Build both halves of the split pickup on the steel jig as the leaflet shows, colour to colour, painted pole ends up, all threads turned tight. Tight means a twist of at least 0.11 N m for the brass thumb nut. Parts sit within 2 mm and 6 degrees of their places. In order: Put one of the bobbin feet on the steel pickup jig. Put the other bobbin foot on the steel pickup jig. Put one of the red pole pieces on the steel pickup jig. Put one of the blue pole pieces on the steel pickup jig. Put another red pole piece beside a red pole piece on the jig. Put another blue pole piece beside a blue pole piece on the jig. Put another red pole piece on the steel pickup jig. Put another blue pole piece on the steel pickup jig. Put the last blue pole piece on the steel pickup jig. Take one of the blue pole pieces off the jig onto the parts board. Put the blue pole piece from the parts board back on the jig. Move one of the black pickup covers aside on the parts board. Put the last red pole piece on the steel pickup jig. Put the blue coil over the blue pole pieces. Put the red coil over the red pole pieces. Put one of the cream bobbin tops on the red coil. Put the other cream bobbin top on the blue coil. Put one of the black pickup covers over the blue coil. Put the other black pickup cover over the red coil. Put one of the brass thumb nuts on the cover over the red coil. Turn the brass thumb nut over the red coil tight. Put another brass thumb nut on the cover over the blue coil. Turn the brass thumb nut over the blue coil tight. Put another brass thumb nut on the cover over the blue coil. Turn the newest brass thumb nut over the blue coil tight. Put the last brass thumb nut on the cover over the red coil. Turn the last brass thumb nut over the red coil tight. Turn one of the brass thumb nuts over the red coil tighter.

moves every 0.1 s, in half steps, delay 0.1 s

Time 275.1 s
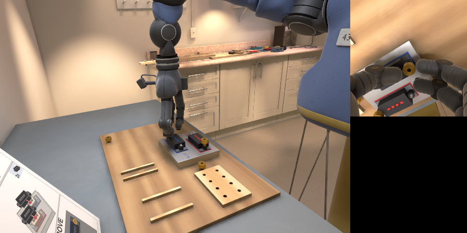C522 R495569393500600500500500600016t500479659i515519660m485518660e490439491

R502496504500408500500e506494508
R500498504500408500500
R498496502500408500500
R498498502500408500500e504498504
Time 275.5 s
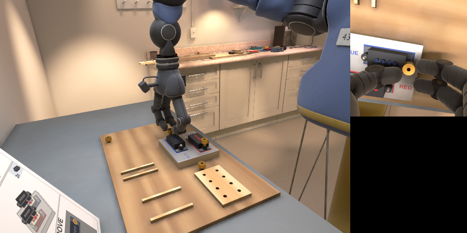C522 R495569394500600500441500581016t500479659i515519660m485518660e490438492

R498498502500408502500
R498500502502408502500
R498500500502420500500t500505500i500495500m500495500e500498500
R500500498500456500500
